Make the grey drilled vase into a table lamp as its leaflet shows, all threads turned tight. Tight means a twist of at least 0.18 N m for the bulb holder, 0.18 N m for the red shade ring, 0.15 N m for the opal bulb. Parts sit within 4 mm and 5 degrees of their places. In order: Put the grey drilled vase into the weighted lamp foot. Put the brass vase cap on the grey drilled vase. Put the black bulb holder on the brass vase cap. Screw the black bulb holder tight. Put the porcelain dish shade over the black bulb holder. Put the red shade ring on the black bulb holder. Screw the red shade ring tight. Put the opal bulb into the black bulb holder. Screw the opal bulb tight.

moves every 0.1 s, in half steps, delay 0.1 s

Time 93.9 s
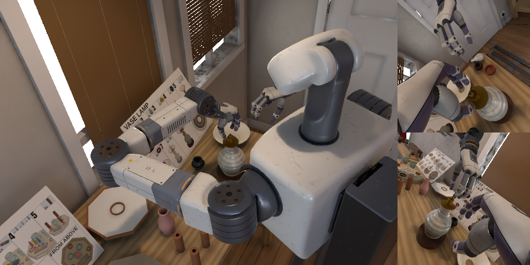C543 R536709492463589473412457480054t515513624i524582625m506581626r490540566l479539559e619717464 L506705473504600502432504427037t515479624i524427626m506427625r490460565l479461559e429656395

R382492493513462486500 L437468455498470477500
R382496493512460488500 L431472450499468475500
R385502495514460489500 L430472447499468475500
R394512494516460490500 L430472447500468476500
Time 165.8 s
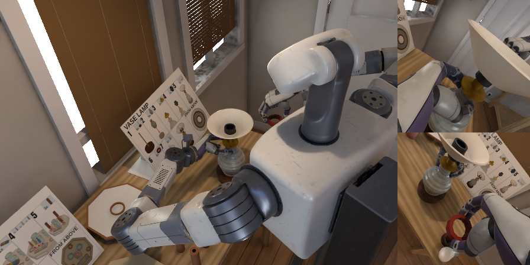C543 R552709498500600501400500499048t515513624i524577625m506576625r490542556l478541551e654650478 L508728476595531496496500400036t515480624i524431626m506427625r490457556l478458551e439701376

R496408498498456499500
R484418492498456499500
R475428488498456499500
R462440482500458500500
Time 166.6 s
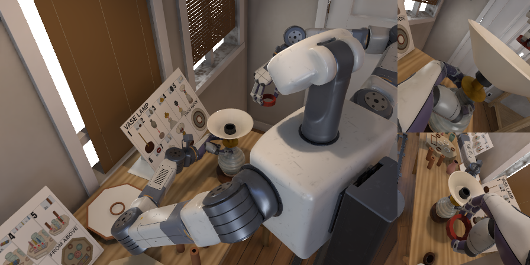C543 R538687491500600500416500446048t515513624i524577625m506576625r490542556l478541551e638640490 L508728476595531496496500400036t515480624i524431626m506427625r490457556l478458551e439701376

R414490457500458500500
R407500454500458500500
R401508451500458500500e378478544
R408514452500462500500
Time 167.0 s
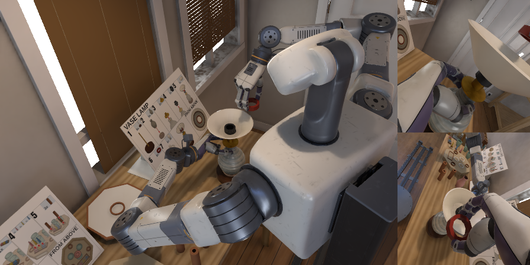C543 R523687484501600500431500427048t515513624i524577625m506576625r490542556l478541551e618636500 L508728476595531496496500400036t515480624i524431626m506427625r490457556l478458551e439701376

R418520457500468500500
R440528467499476502500
R457534478499482502500
R476536489
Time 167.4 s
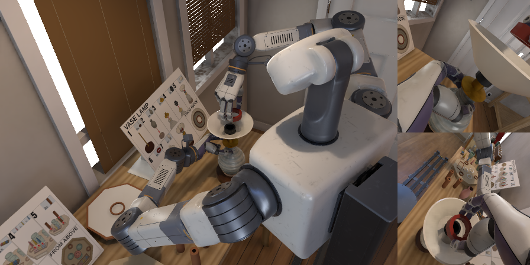C543 R510691477501600500446500416048t515513624i524577625m506576625r490542556l478541551e601637503 L508728476595531496496500400036t515480624i524431626m506427625r490457556l478458551e439701376

R489534495
R498526499
R501518498
hold
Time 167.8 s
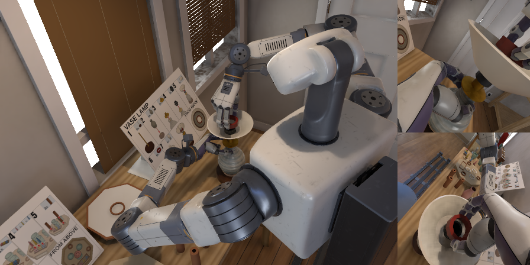C543 R509697476500600500447500415048t515513624i524577625m506576625r490542556l478541551e599639504 L508728476595531496496500400036t515480624i524431626m506427625r490457556l478458551e439701376

hold
Rt500523496r500501500
hold
hold
R498502499
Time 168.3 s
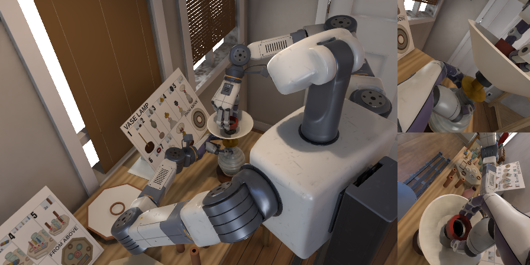C543 R509697476500600500447500415048t514513624i524577625m506576625r490543556l478541551e599640504 L508728476595531496496500400036t515480624i524431626m506427625r490457556l478458551e439701376

R498506499502498501500e500496500
R497510496e500494500
R499512497501500503500
R499512497
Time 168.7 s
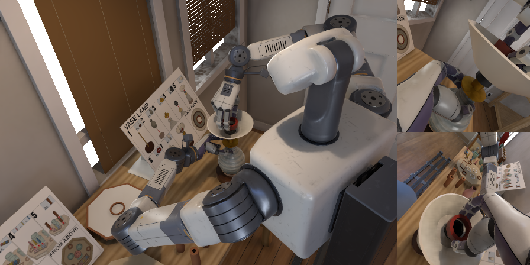C543 R508698476500600500447500415048t514513624i524577625m506576625r490543556l478541551e599639504 L508728476595531496496500400036t515480624i524431626m506427625r490457556l478458551e439701376

R500512500
R500510500
R500510500
R500510500t502523496
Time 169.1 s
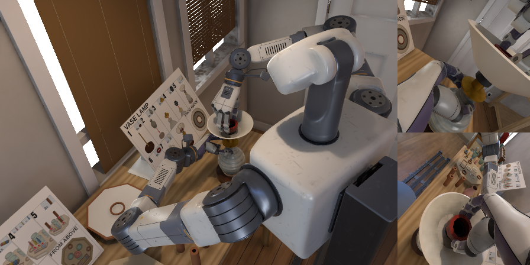C543 R508701476499600500447500415048t514513624i524577625m506576625r490543556l478541551e599640504 L508728476595531496496500400036t515480624i524431626m506427625r490457556l478458551e439701376

R500510500
R500508500
R500506500
hold
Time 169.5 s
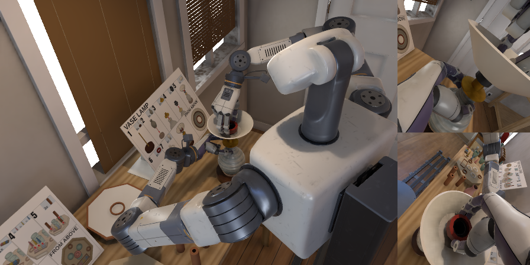C543 R508702476499600500447500415048t514513624i524577625m506576625r490543556l478541551e599641504 L508728476595531496496500400036t515480624i524431626m506427625r490457556l478458551e439701376

R500502500
hold
hold
R500502500500540500500
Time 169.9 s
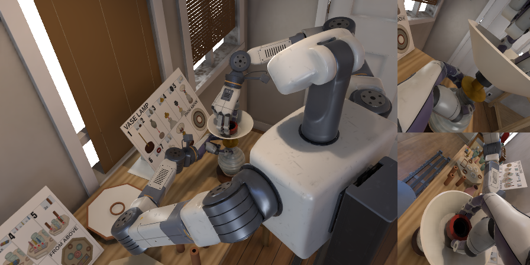C543 R508702476499600500447500415048t514513624i524577625m506576625r490543556l478541551e599641504 L508728476595531496496500400036t515480624i524431626m506428625r490457556l478458551e439701376

R499502502500580500500e547464489
R499502502500598500500e552442484
R499502502500588500500
R499502502500576500500
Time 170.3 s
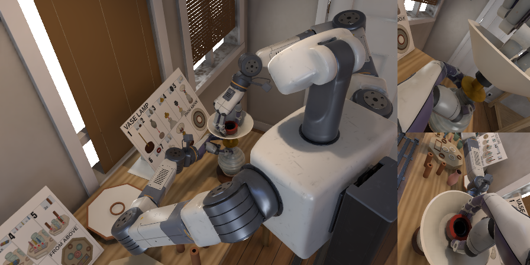C543 R508702476500600501409500458048t515513624i524577625m506576625r490543556l478541551e606633502 L508728476595531497496500400036t515480624i524431626m506427625r490457556l478458551e439701376

R500502500500570500500
R500504500500570500500e506486496
R500504500500570500500e508522506
R500504500500572500500e500556513
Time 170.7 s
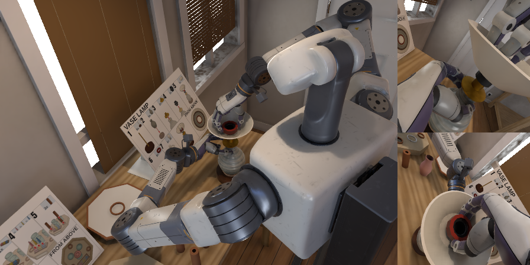C543 R508702476500600501400500502048t514513624i524576625m506576625r490543556l478541551e608629501 L508728476595531496496500400036t515480624i524431626m506428625r490457556l478458551e439701376

R501504503500586500500e483574516
R501504503500602500500
R501502503502616501500t504523497
R501502503502620501500
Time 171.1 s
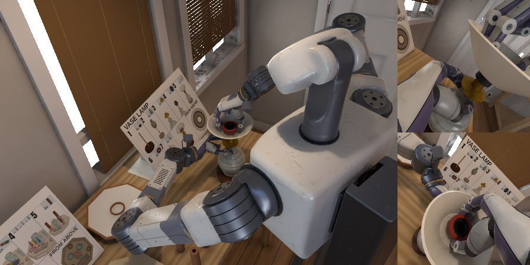C543 R508702476500600500422500562048t515513624i524576625m506576625r490543556l478541551e601638504 L508728476595531496496500400036t515480624i524431626m506428625r490457556l478458551e439701376

R499502502501622498500e370494503
R502504501501622498500e363488491
R500504500501622498500e364468478
R501504498501620498500e374440463
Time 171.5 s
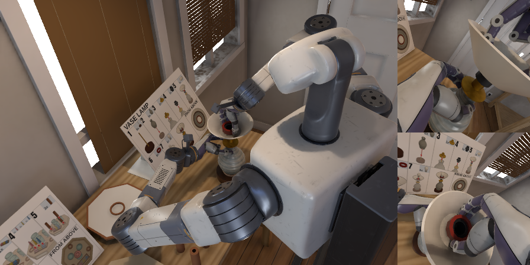C543 R509702476499600500488500599048t514512624i524576625m506575625r490543556l478541551e578636503 L508728476595531496496500400036t515480624i524431626m506428625r490457556l478458551e439701376

R500502500501622498500e382410446
R502502501502616496500e402416445
R500502500502584496500e436446459
R500502500499542497500
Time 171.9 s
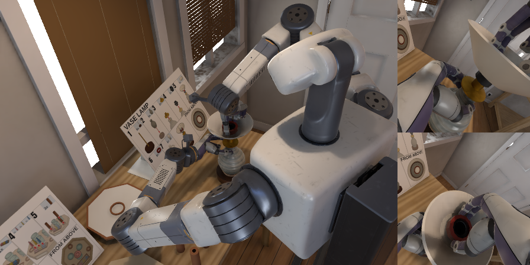C543 R509703476500600501550499587048t514512624i524576625m506575625r490543556l478541551e560622494 L508728476595531497496500400036t515480624i524431626m506428625r490457556l478458551e439701376

hold
hold
hold
R498502499501494498500t502513499i499494500m500494499
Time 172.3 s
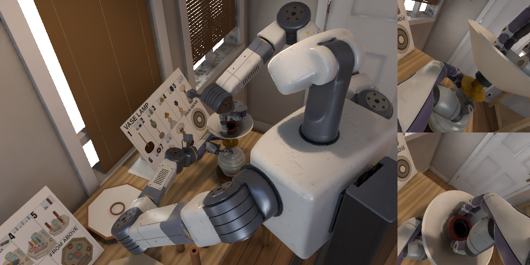C543 R509703476500600500552500586048t514512624i524576625m506575625r490543556l478541551e559622493 L508728476595531497496500400036t515480624i524431626m506428625r490457556l478458551e439701376

R500502500501488498500t500501500i500499500m500499500
R500502500498482499500t500498500i500502500m500502500
R499502502498474499500t500496500i500504500m500504500
R498500499498442499500t500494500i500509500m500510500r500499502l500499501
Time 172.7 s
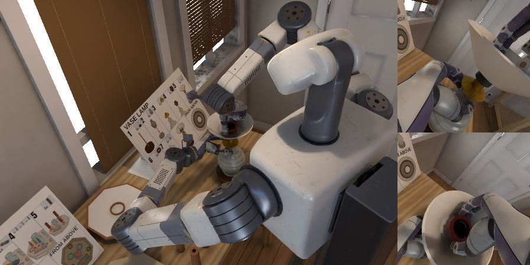C543 R509703477500600500539500592055t514508624i524579626m505579625r490543556l478541551e561621494 L508728476595531496496500400036t515480624i524431626m506428625r490457556l478458551e439701376

R498498499501408498500t501495500r500498504l500499503e555482515 Lt505474493m499513496
R501496498500384500500t501500500m501505500r500497505l501498506
R503496499500378500500i500501500r500499506e603484522
R501496498500378500500t500503500l501500502
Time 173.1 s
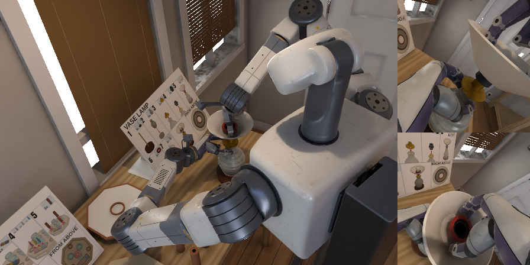C543 R509702477501600500469500595064t515507624i524585625m506585625r490541562l478539556e574619497 L508728476595531497496500400036t515480624i524431626m506428625r490457556l478458551e439701376

R498494499500378500500t500502500r500501503l500500502e627504518
R499496497499376502500r500500502e633508509
R501494498499380502500r500500502
R503496499499394502500l501500502
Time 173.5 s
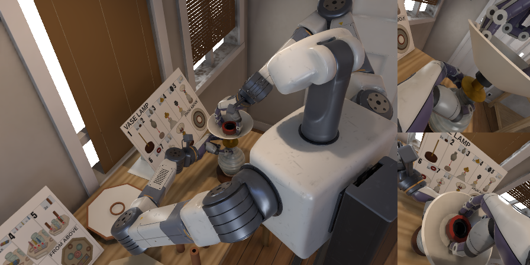C543 R508702476501600501415500553062t515508624i524585626m506585625r490541565l478539558e596619499 L508728476595531497496500400036t515480624i524431626m506428625r490457556l478458551e439701376

R500496500499410502500r500499501e554484488
R499498502497420501500
R497498501497430501500
R497498501499438502500e509502500
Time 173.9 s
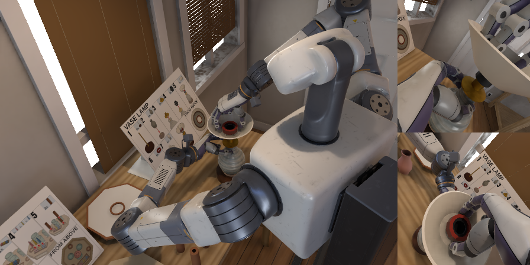C543 R508701476501600500400501496062t515508624i524585626m506585625r490540566l479539559e603615497 L508728476595531497496500400036t515480624i524431626m506428625r490457556l478458551e439701376

R499500502499442502500e515548516
R500502500500444500500e523580526
R502502501500436500500e515604529
R500502500500422500500e500614529
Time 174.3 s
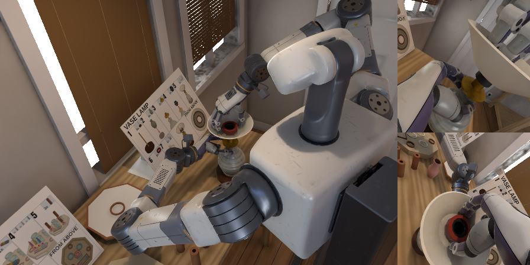C543 R508701476500600501407501464062t515508624i524585626m506585625r490540566l479539559e606627500 L508728476595531497496500400036t515480624i524431626m506428625r490457556l478458551e439701376

R502502501500410500500
R502504501500396500500
R501502498500386500500
R499504497498378499500
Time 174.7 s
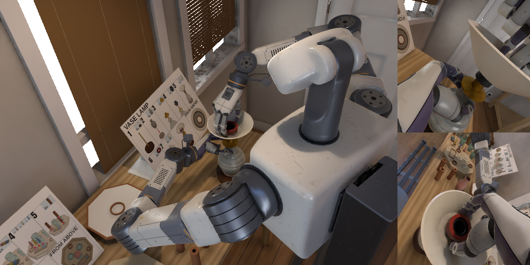C543 R509702476500600501447501415062t515508624i524585626m506585625r490540566l479539559e599642504 L508728476595531497496500400036t515480624i524431626m506428625r490457556l478458551e439701376

R498504499500382500500e397518502
R500502500500416500500
R500500500
R502500501501490498500
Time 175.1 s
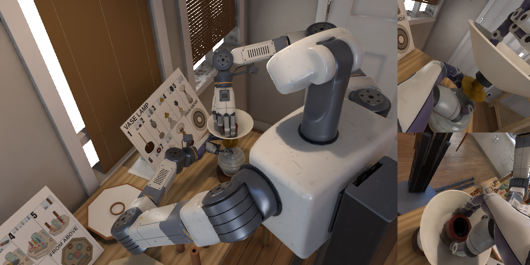C543 R509702476499600500500500400062t515508624i524585626m506585625r490540566l479539559e585644504 L508728476595531497496500400036t515480624i524431626m506428625r490457556l478458551e439701376

hold
hold
hold
hold
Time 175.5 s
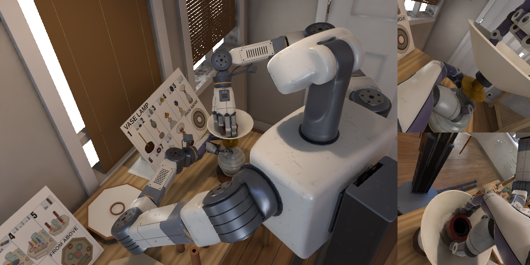C543 R509702476500600500501500400062t515508624i524585626m506585625r490540566l479539559e584644504 L508728476595531497496500400036t515480624i524431626m506428625r490457556l478458551e439701376

hold
R502502501
hold
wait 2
R500500500500506500500t500505500i500496500m500495500
